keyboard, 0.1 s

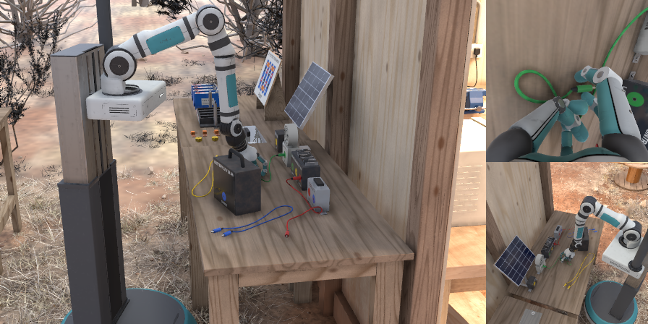R 38 889 2344, 35 89 28, 81 -14 -57, 46, tips 0 32 91, 33 -11 147, 20 28 146, -16 22 108, 18 6 106. Base. Camera 897, 0 33 94, 100 1 0

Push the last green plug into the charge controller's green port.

> e2 x2
